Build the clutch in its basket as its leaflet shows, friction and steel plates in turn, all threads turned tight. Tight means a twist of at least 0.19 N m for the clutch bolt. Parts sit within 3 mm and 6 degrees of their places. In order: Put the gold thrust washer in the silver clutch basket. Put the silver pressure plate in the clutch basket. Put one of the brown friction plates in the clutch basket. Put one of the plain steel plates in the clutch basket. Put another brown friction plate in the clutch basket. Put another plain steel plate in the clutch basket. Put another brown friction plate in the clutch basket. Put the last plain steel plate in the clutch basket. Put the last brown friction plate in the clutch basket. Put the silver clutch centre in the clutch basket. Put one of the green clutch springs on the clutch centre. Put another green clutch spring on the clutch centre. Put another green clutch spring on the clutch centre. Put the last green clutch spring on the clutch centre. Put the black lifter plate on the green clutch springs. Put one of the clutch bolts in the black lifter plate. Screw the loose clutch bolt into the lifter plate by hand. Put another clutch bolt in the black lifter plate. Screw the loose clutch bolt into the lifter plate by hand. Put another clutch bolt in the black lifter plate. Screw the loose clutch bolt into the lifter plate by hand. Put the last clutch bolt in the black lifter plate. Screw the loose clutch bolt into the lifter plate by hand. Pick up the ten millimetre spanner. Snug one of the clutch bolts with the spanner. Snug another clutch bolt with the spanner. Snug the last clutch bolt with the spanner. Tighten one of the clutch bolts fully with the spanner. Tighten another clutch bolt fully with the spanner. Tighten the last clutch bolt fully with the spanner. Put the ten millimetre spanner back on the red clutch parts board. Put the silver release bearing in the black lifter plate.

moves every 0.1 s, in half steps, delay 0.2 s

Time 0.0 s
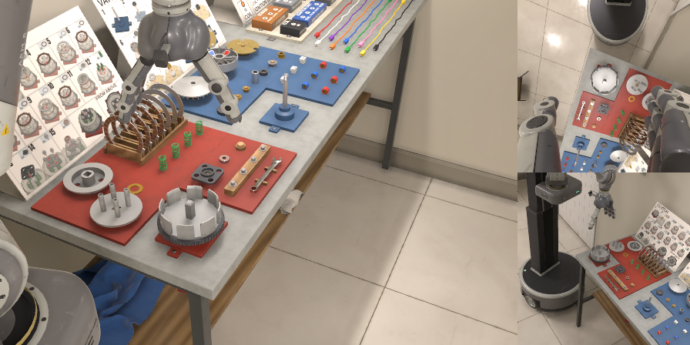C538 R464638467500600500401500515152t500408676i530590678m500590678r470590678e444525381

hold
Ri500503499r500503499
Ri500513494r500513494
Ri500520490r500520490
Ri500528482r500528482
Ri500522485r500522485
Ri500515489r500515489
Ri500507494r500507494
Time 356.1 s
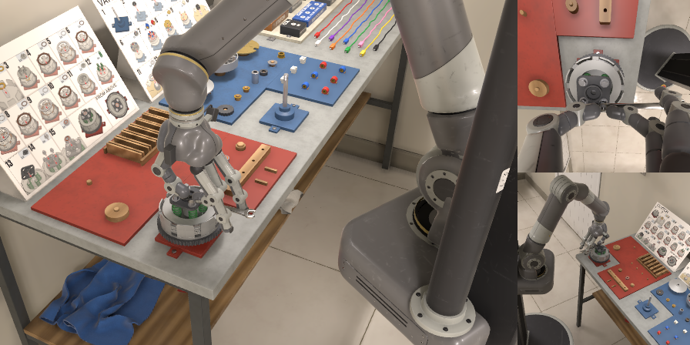C538 R466687466498600499589502454008t500483660i530594676m500514660r470595676e544557456

hold
hold
hold
hold
R502500504502498504500
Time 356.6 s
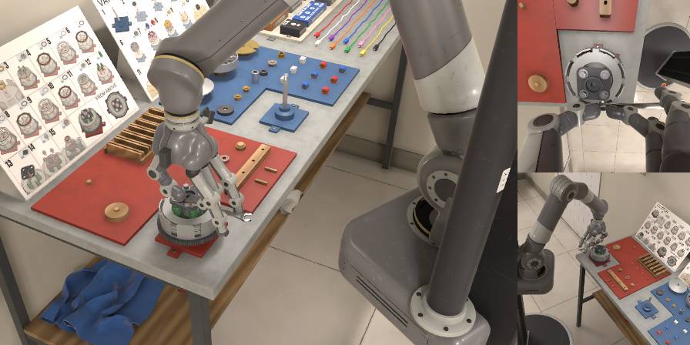C538 R464687463498600500589502454008t500483660i530594676m500514660r470594676e543557456

R507500507503498507500
R509500509503496507500
R507502510503496507500t500521484
R506502509502498504500
R506502509
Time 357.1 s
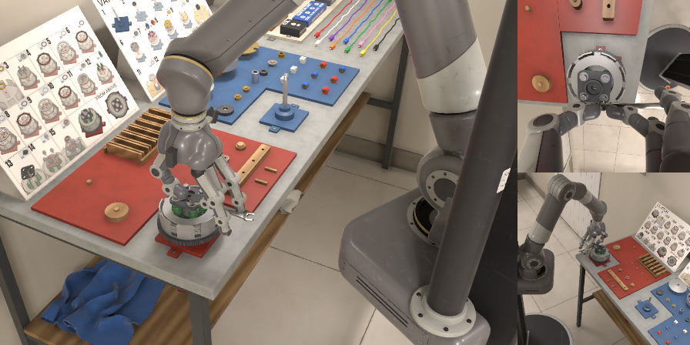C538 R465687464493600501590507456008t500483660i530594676m500514660r470594676e546556455

R504504508
R503506502
hold
R501504498
R498504499
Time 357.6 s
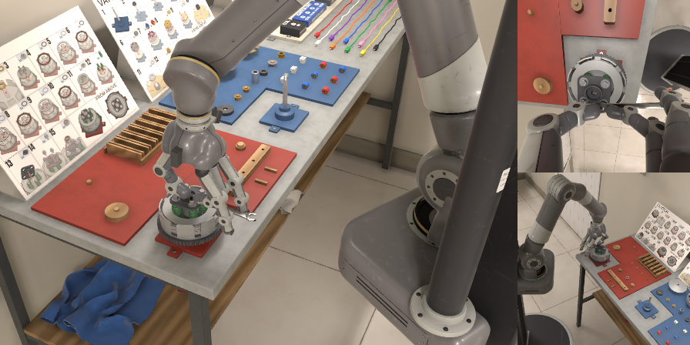C538 R466688466492600502590508457008t500483659i530594676m500514660r470594676e547555455

R497504500
R499504502
R500504503
R502504501
R502504501
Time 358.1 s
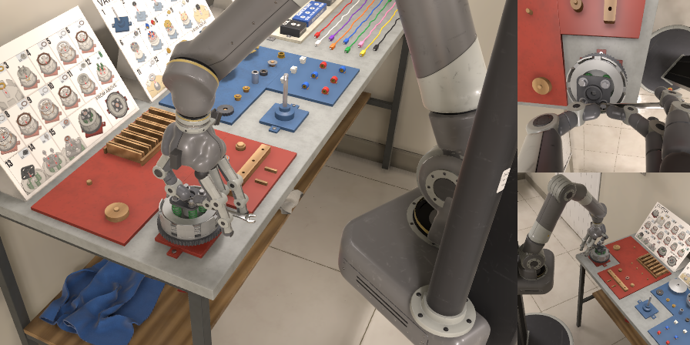C538 R466689466492600502590508457008t500483659i530594676m500514660r470594676e546556455

hold
hold
Rt500517488m500474481
Rt500507496m500489494
Rt500499500m500501500
Rt500498500m500502500
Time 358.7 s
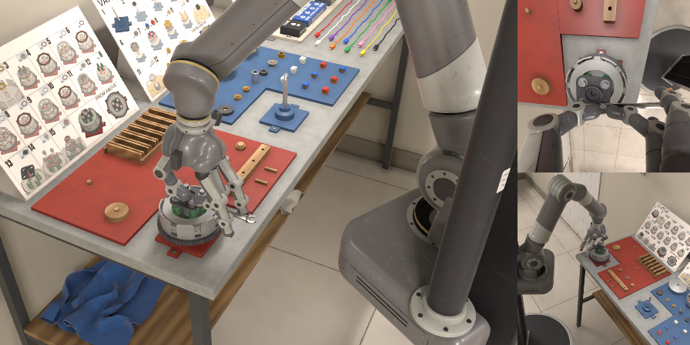C538 R466689466492600502590508457008t500483659i530594676m500514660r470594676e546556455

Rt500496500m500504500
Rt500496500m500504500
Ri500504498r500504498
Rt500498500m500502500
Rm500502500
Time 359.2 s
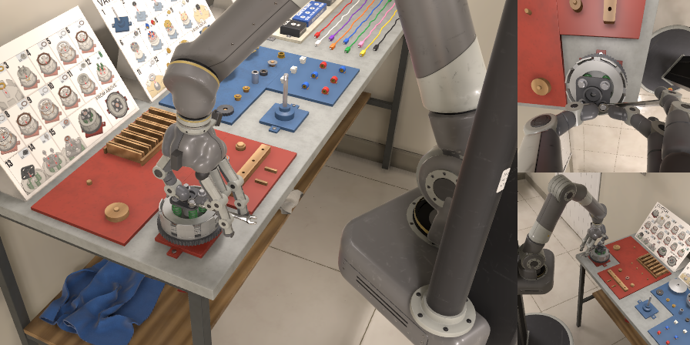C538 R466689466492600502590508457014t500479659i530594676m500517660r470594676e546556455

R499494502501492498500e504500508
R499490502502482497500i500501500m500501500e509504529
R499488502504482505500i500505498m500499500r500505498e521500525
R499488504509492519500t500501499i500512493r500513493e537486492
R499490502512498528500i500515491r500515491e542478466
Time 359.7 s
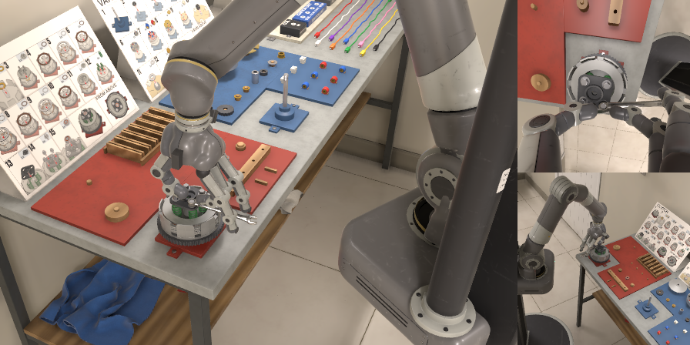C538 R466688466493600503593508465017t500478659i530599674m500519660r470598674e546556458

R497494500511500533500t500502499i500515491m500499500r500515490e536478457
R496496502509500529500i500511493r500512492
R496498499508500523500i500509493r500509494
R494500488505504513500i500508494r500507495
R490500476501508506500r500505496
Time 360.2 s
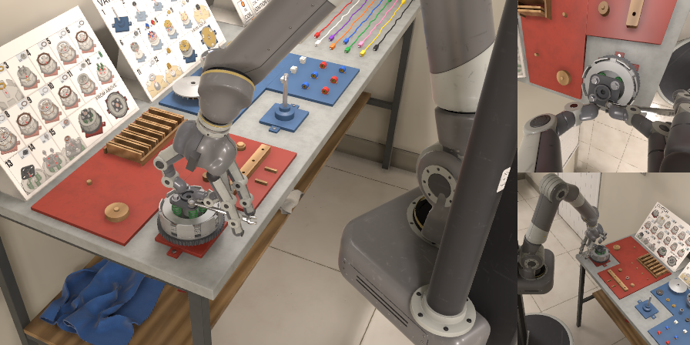C538 R464686467468594511589534469015t500480658i530617663m500518660r470618662e556552452

R489500480500518503500
R493500493500536500500i500501499
R493498500500550500500i500501499
R492500504500560500500
R494500505500570500500
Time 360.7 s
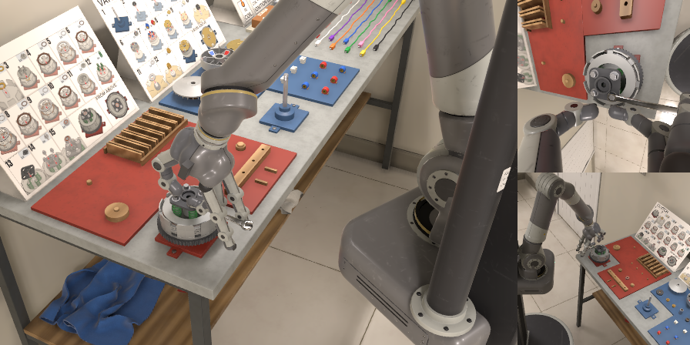C538 R462686464467592519579538452014t500480658i530624658m500518660r470624658e554551446

R493500507500578500500
R491498509503580500500
R493498510503582500500
R493500510500582500500i500501498
R495500511500582500500
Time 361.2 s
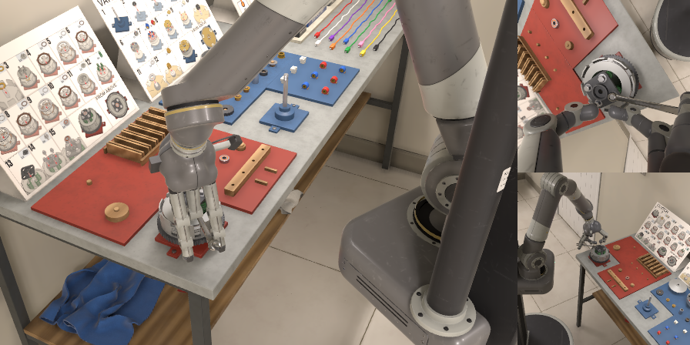C538 R461686467486592536532538413014t500480658i530624657m500518660r470624657e544554444

R496500512500584500500i500502498
R501500513500584500500i500500501
R502498514500584500500i500501500
R501498513500584500500i500502498
R502500514500584500500i500503497
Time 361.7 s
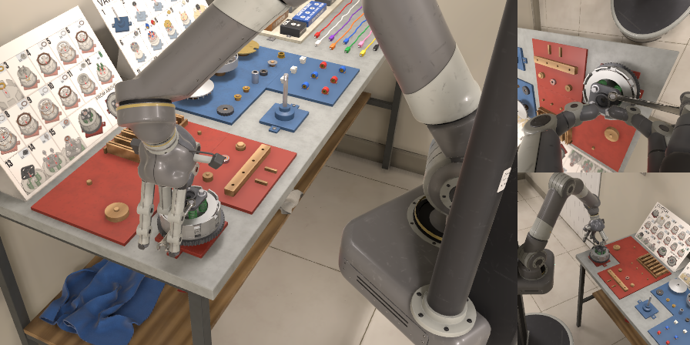C538 R462686470514592536464538415014t500480658i530624657m500518660r470624657e531560445

R504500515500572500500i500499500
R502500514502552501500i500499501
R503500507500522500500i500499500
R504502501500492497500
R507502493500480500500
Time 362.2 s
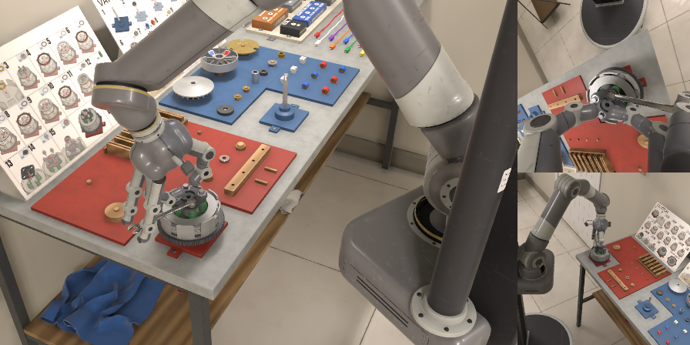C538 R464686471530593523425538446014t500480658i530622659m500518660r470624657e524565448

R513500482497480505500
R514498480489488512500i500508493
R509500487482496519500i500507493
R500506493475500524500
R493508495474500526500i500504497
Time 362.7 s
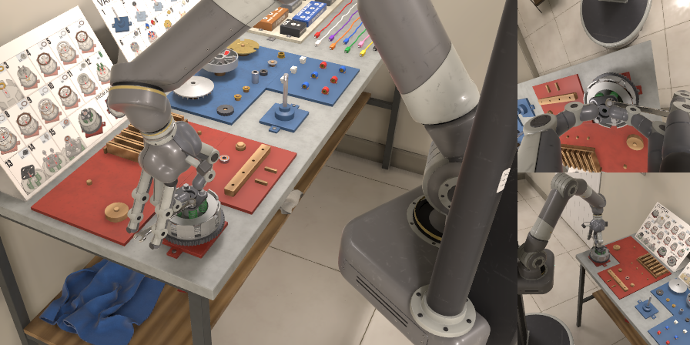C538 R466686468521595521432530433014t500480658i530620661m500518660r470624657e529562447

R494506498482500519500i500503497
Ri500504496
Ri500502498
R500500500i500501499
R500500503
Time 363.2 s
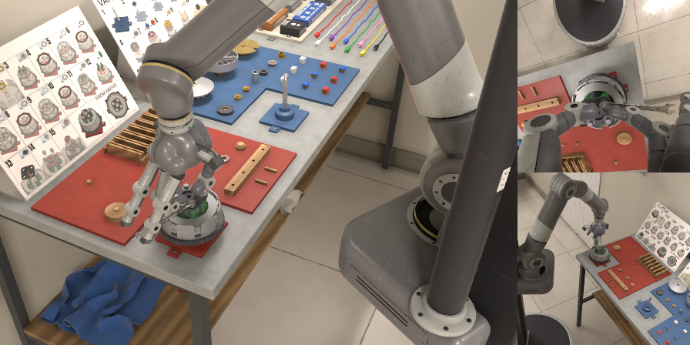C538 R465688466506600507430509429014t500480658i530624657m500518660r470624657e538558451

R502504504499506502500
R502508501499510502500
R503510500499508502500
R501508498t500502500m500498500
Rt500505500m500495500
